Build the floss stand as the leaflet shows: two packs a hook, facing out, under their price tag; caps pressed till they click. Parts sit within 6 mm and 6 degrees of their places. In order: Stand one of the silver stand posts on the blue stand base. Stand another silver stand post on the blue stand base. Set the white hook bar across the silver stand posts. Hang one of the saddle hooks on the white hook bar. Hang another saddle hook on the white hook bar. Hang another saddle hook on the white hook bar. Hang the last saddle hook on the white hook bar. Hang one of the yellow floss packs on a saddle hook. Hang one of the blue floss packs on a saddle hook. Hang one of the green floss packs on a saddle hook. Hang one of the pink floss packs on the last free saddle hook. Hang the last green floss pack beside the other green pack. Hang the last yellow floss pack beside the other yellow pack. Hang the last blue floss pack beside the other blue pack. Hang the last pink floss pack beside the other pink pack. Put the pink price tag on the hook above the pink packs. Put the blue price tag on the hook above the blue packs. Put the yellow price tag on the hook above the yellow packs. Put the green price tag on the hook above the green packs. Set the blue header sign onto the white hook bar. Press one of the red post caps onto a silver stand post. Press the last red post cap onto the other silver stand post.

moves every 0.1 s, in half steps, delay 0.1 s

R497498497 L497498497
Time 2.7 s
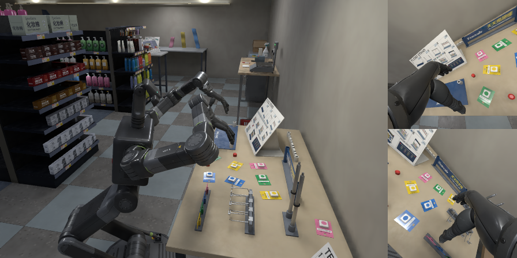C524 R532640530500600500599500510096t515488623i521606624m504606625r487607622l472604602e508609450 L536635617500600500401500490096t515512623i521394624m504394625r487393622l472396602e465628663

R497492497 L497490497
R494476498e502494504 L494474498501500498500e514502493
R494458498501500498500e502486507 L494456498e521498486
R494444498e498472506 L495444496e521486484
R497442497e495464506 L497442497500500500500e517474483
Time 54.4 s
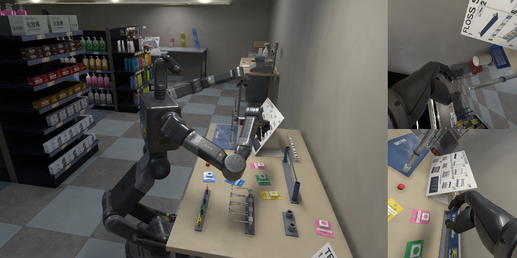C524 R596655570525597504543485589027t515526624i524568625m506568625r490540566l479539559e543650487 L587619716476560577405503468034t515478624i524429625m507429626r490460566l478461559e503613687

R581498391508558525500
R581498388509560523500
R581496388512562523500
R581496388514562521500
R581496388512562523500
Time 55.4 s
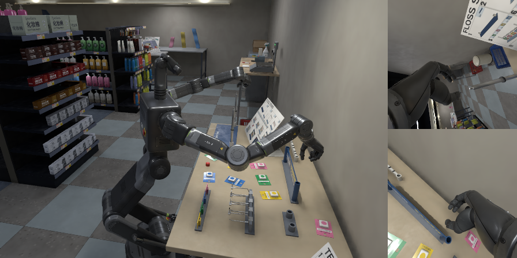C524 R637655514490598520599509505027t515526624i524568625m506568625r490540566l479539559e548638488 L587619715476560577405503468034t515478624i524429625m507429626r490460566l478461559e503613687

R519496474502516504500
R505496494
hold
hold
hold
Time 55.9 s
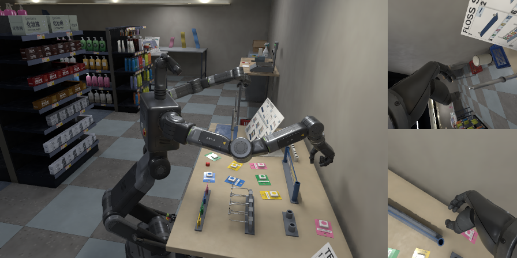C524 R642655507488596524598515491027t515526624i524568625m506568625r490540566l479539559e551632492 L587619715476560577405503468034t515478624i524429625m507429626r490460566l478461559e503613687

hold
hold
R496496505 L497498503
R495496506 L496498505
hold
R496496502
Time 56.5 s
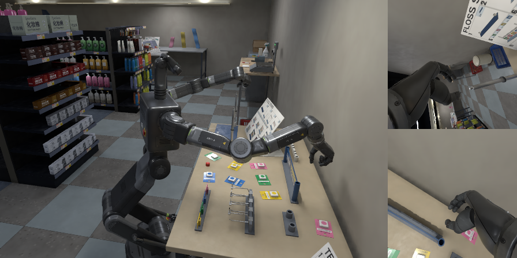C524 R642655508488597523599514491027t515526624i524568625m506568625r490540566l479539559e551633492 L587619716476560577405503468034t515478624i524429625m507429626r490460566l478461559e503613687

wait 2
B502502502
B507510509
B515522520
B522534530
B528543538
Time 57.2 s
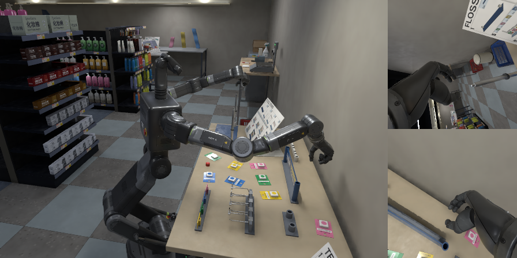C524 R645655516488596524599514494027t515526624i524568625m506568625r490540566l479539559e555633500 L584618722474559576406503466034t515478624i524429625m507429626r490460566l478461559e501613693

B532549544
B533551546
B533551545
B530545540
B525537533
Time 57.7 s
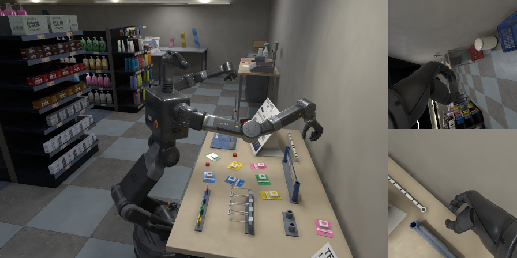C524 R659655578484597520599514509027t515526624i524568625m506568625r490540566l479539559e572633546 L567620773463560571413503451034t515478624i524429625m507429626r490460566l478461559e489613729

B517527524
B510515514
hold
hold
hold
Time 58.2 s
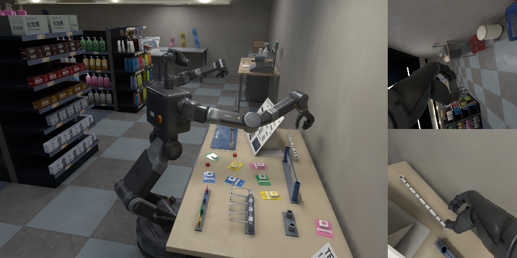C524 R661654608483597519598514517027t515526624i524568625m506568625r490540566l479539559e577633569 L554620796457560568417503445034t515478624i524429625m507429626r490460566l478461559e480613745

hold
hold
hold
hold
hold
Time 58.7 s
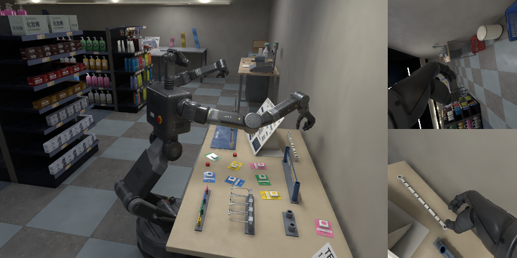C524 R662655607483597519598514517027t515526624i524568625m506568625r490540566l479539559e578633569 L555620795457560568417503445034t515478624i524429625m507429626r490460566l478461559e481613745

hold
hold
R497524500502508501500
R496556502502514504500
R496586499502522507500
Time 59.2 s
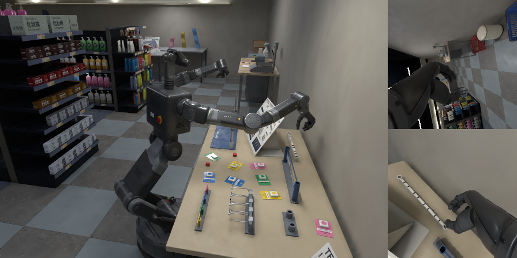C524 R662656607483596520598514515027t515526624i524568625m506568625r490540566l479539559e577634569 L555619794457560568417503445034t515478624i524429625m507429626r490460566l478461559e481613745

R497600497504526508500
R497606497504528508500
R496600499504526508500
R496580499503522505500
R496552499503516503500
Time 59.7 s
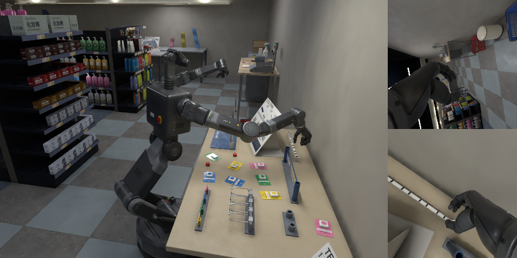C524 R662682607481594527597522494027t515526624i524568625m506568625r490540566l479539559e574646567 L555619794457560568417503445034t515478624i524429625m507429626r490460566l478461559e481613745

R497524500502508501500
R496508502
hold
hold
hold
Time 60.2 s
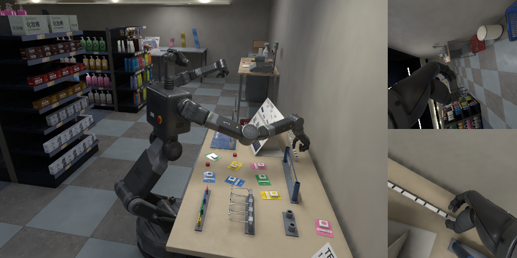C524 R662689607481594529596523487027t515526624i524568625m506568625r490540566l479539559e573649568 L555619794457560568417503445034t515478624i524429625m507429626r490460566l478461559e481613745

R499520502
R499546502
R497558500
R497548500
R497528500
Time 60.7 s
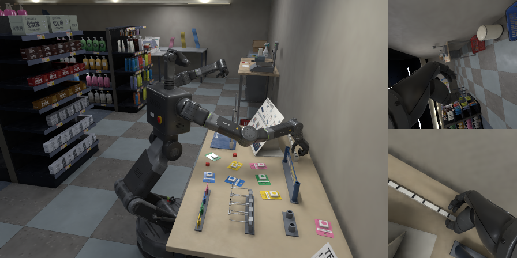C524 R662698607481594529596523488027t515526624i524568625m506568625r490540566l479539559e573652569 L555619794457560568417503445034t515478624i524429625m507429626r490460566l478461559e481613745

hold
hold
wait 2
Rt500504500i500496500m500496500
hold
Rt500504500i500496500m500496500
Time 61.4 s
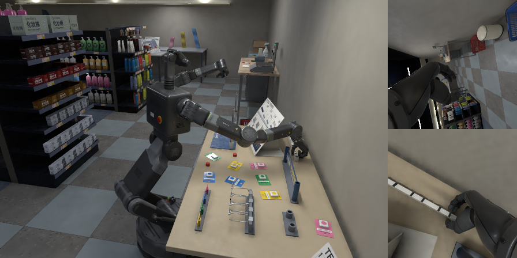C524 R662701607481594529596523488026t515526624i524567625m506567625r490540566l479539559e572653569 L555619794457560568417503445034t515478624i524429625m507429626r490460566l478461559e481613745

Rt500504500i500496500m500496500
Ri500496500m500496500
Rt500503500i500495500m500496500
Rt500499500i500495500m500495500
Ri500495500m500495500
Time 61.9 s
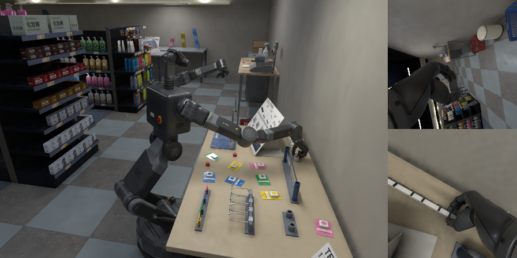C524 R662701607481594529596523488014t515532624i524560625m506560625r490540566l479539559e572653569 L555619794457560568417503445034t515478624i524429625m507429626r490460566l478461559e481613745

Ri500495500m500495500
Rt500505499i500498499m500498499
Rt501518495i498494497m499494497r500500498l500500498
Rt503529489i497489495m499490494r500500497
Rt504530487i497487494m499488493l501500497
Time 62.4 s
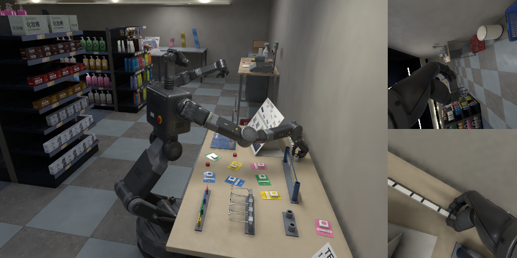C524 R662701607481594529596523487009t515532624i524556625m506556625r490540566l479539559e572653569 L555619794457560568417503445034t515478624i524429625m507429626r490460566l478461559e481613745

Ri498485494m499486493r500500497
Rt503528488r500500497l501501497
Rm499486493r500500497
Rr500500497l500500498
R495496496r500500497l500500498
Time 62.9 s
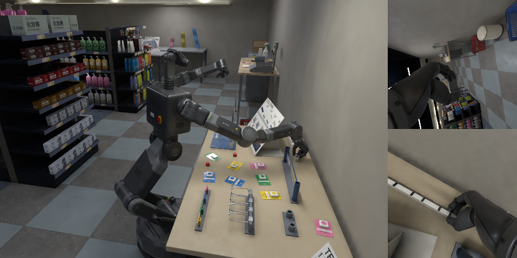C524 R662701607481594529596523487007t515534624i525556625m506556625r490540561l479540555e572653569 L555619794457560568417503445034t515478624i524429625m507429626r490460566l478461559e481613745

R490496474
R484494443
R480494414r499501498l500501498
R476494400e478496425
R477494396e475490426
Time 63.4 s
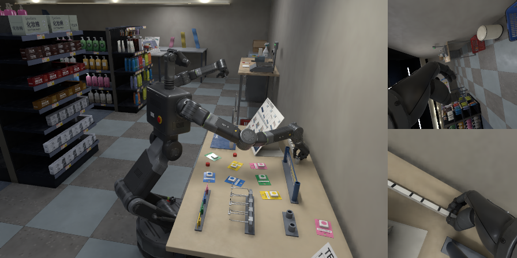C524 R660701597481594529596523487006t515534624i525555625m506556625r490540558l479540552e570654561 L555619794457560568417503445034t515478624i524429625m507429626r490460566l478461559e481613745

R475494394r500502499l500501499
R475494397
R475494397
R477494396
R475496394
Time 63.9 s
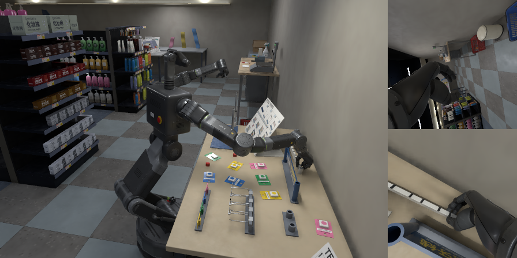C524 R654700570481594529597523487006t515534624i525555625m506556625r490542556l478542551e562652543 L555619794457560568417503445034t515478624i524429625m507429626r490460566l478461559e481613745

R474496396
R476496400
R481496420
R484498438499500502500
R490496468
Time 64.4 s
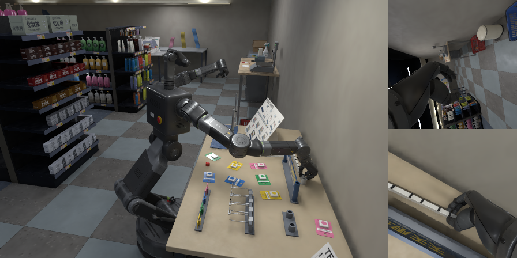C524 R649700545481594529596523487006t515534624i525555625m506556625r490542556l478542551e556647532 L555619794457560568417503445034t515478624i524429625m507429626r490460566l478461559e481613745

R495496488t504528488i495485493r500501499
hold
hold
hold
Rt502515495i499492497m500493496
Rt501500500i501500500m500499500
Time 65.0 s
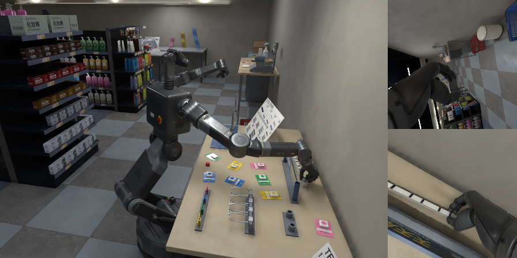C524 R648700541481594529596524488006t515534624i523556625m506556625r490543556l478542551e556647532 L555619794457560568417503445034t515478624i524429625m507429626r490460566l478461559e481613745

Rt500499500i500501500m500501500
Rt500499500i500502500m500501500
Rt500499500i500502500m500502500
Rt500498500i500503500m500502500
Rt500492499i500509500m500510499r500498504l501498502
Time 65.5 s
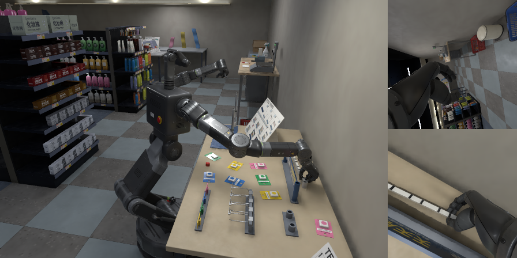C524 R648700541481594529596524488012t514531624i523558625m506558626r490543556l478542551e556647532 L555619794457560568417503445034t515478624i524429625m507429626r490460566l478461559e481613745

Rt501493500i500509500m500509500r500499503l500498505
Rt501496500m500507500r500498507l500499504
Rr500500504l500499503
R499498514498498499500t500501500r500499503l500501503
R502498538493496496500r500500502l500500503
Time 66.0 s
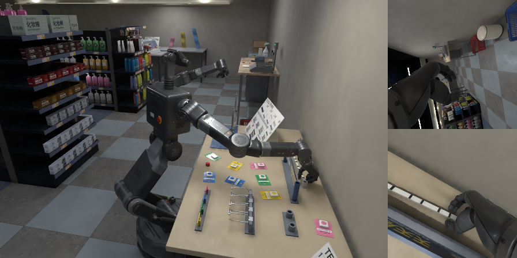C524 R648700541481594529596524488028t515525624i523567625m506568625r490541562l478540555e556647532 L555619794457560568417503445034t515478624i524429625m507429626r490460566l478461559e481613745

R504498558487496497500
R506496565487496497500r500500502l500500502
R506496565487496497500r500500502
R506496559488496496500l501500501
R505496553490498497500r500499502l501499501
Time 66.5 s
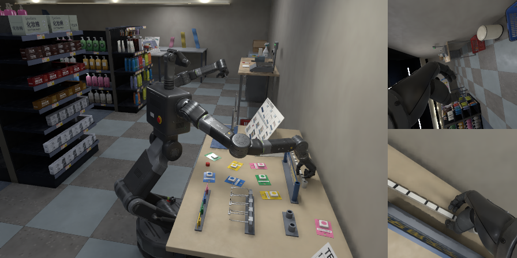C524 R650701553482596519597520489027t515525624i523568625m506568625r490541565l478540559e557648534 L555619794457560568417503445034t515478624i524429625m507429626r490460566l478461559e481613745

R504496549490500497500
R503496547490500497500
R502498548490500497500
R504498549491500498500
R505498548491502498500
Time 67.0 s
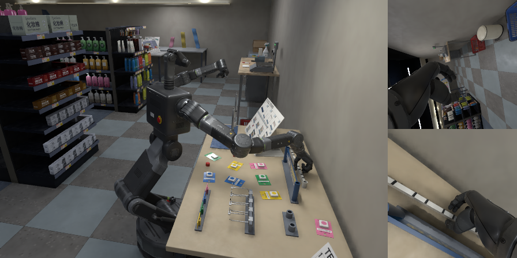C524 R652701566485598510598517488027t515525624i523568625m506568625r490540566l479539560e560651539 L555619794457560568417503445034t515478624i524429625m507429626r490460566l478461559e481613745

R503496547490502497500
R503496547490500497500
R501496534
hold
R497496503498500499500
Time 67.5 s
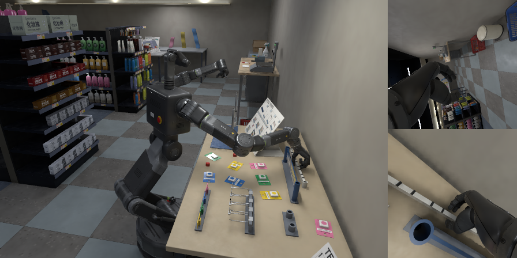C524 R653701577486599503598514486027t515525624i523568625m506568625r490540566l479539560e564653546 L555619794457560568417503445034t515478624i524429625m507429626r490460566l478461559e481613745

hold
R497498500
hold
hold
R496498502
R494498501500498503500
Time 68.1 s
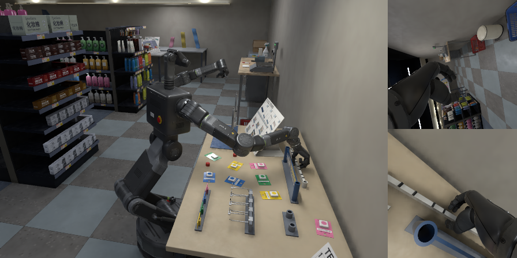C524 R654701577487599502598513486027t515525624i523568625m506568625r490540566l479539560e564653546 L555619794457560568417503445034t515478624i524429625m507429626r490460566l478461559e481613745

R494498501
hold
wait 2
Rt500504500i500496500m500495500
hold
Ri500496500m500495500
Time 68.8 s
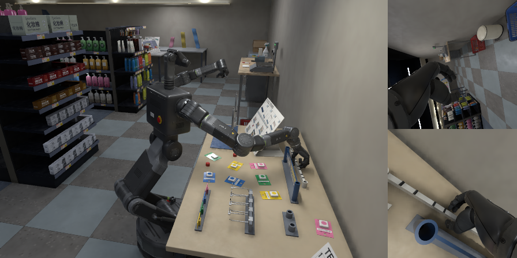C524 R653701577485599502598515487026t515526624i523567625m506567625r490540566l479539560e564653547 L555619794457560568417503445034t515478624i524429625m507429626r490460566l478461559e481613745

Rt500503500i500495500m500495500
Rt500503500m500495500
Rt500503500i500495500m500495500
Rt500503500i500495500m500495500
Rt500503500i500495500m500494500
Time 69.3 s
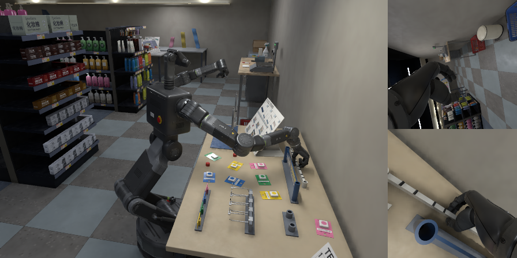C524 R653701577485599502598515487013t515531624i523560625m506559626r490540566l479539560e564653547 L555619794457560568417503445034t515478624i524429625m507429626r490460566l478461559e481613745

Rt500504500i500495500m500500499
Rt500505499i500497499m500497498r500500499
Rt501517494i499493496m499492495r500500498l500500498
Rt503527488i497488494m499486493r500500497
Rt503529487i497486494m499486493r500500497l501500497
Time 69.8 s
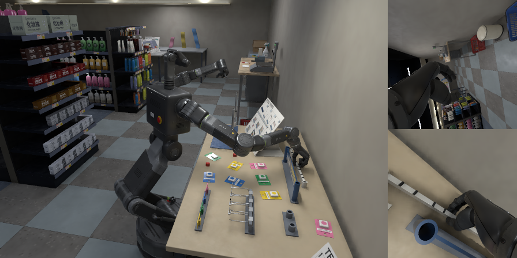C524 R653701577485599502598515487008t515533624i524556625m506556625r490540566l479539559e564653547 L555619794457560568417503445034t515478624i524429625m507429626r490460566l478461559e481613745

Rm499485493r500500497
Ri497485494r500500497l501501497
Ri497485494r500500497
Rr500500497l500500498
Rr500500497l500500498
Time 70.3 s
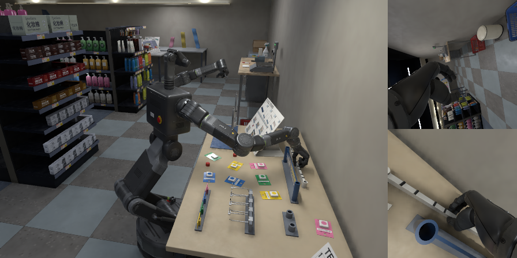C524 R653701577486599502598515487006t514534624i522556625m503556625r491540561l479540555e564653547 L555619794457560568417503445034t515478624i524429625m507429626r490460566l478461559e481613745

hold
hold
R497498497r499501498l500501498
hold
hold
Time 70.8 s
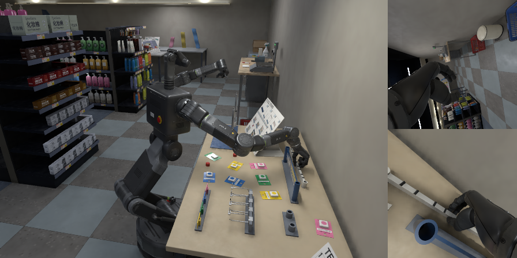C524 R653701577486599502598515487006t514534624i523556625m503555625r490540557l479540552e564653546 L555619794457560568417503445034t515478624i524429625m507429626r490460566l478461559e481613745

Rt504528487r500502499l500501499
hold
R497494500
R497480500
R497458500
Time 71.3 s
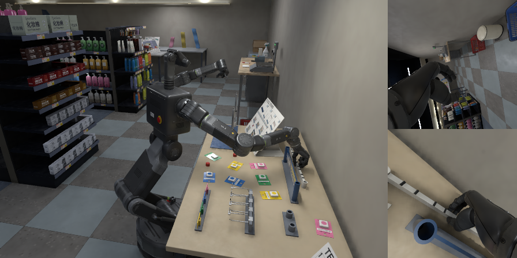C524 R653701577485599502598515487006t514534623i523556625m503555625r490542556l478542551e564653546 L555619794457560568417503445034t515478624i524429625m507429626r490460566l478461559e481613745

R499430502
R499410502t503527488i497484493r500501500e511466496
R499404502
R497406500
R496424502
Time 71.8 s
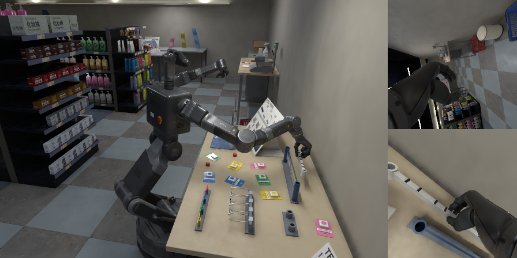C524 R653683577486599502598514487006t515535623i522557626m503555625r490543556l478542551e565647545 L555619794457560568417503445034t515478624i524429625m507429626r490460566l478461559e481613745

R497444500
R499468502t502527488
hold
R496494502
hold
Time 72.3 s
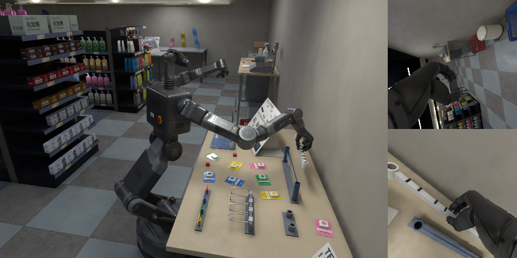C524 R653674577485599502598515487006t515535623i521557626m503555625r490543556l478542551e567644546 L555619794457560568417503445034t515478624i524429625m507429626r490460566l478461559e481613745

Rt501527488
R497480503
R498452509498502499500
R500418516500502497500
R500392518500502497500
